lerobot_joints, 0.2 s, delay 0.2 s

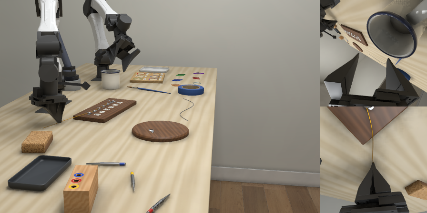R joints -68 -2 131 48 94 58, 168 -501 12, -5 -8 -100, 81 -58 0, 0. L joints 48 -29 144 13 76 30, 215 37 109, 33 -73 -60, 52 67 -52, 75. Camera 753 -1812 432, -18 95 -26, 98 19 1
{"right_j1.pos": -67.7, "right_j2.pos": -2.0, "right_j3.pos": 131.4, "right_j4.pos": 47.8, "right_j5.pos": 94.5, "right_j6.pos": 58.0, "right_grip.pos": 0, "left_j1.pos": 47.5, "left_j2.pos": -28.6, "left_j3.pos": 144.4, "left_j4.pos": 12.8, "left_j5.pos": 75.7, "left_j6.pos": 29.9, "left_grip.pos": 100}

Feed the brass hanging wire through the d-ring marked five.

{"right_j1.pos": -65.9, "right_j2.pos": -2.5, "right_j3.pos": 131.6, "right_j4.pos": 48.2, "right_j5.pos": 95.1, "right_j6.pos": 59.5, "right_grip.pos": 0, "left_j1.pos": 47.5, "left_j2.pos": -28.6, "left_j3.pos": 144.4, "left_j4.pos": 12.8, "left_j5.pos": 75.7, "left_j6.pos": 29.9, "left_grip.pos": 100}
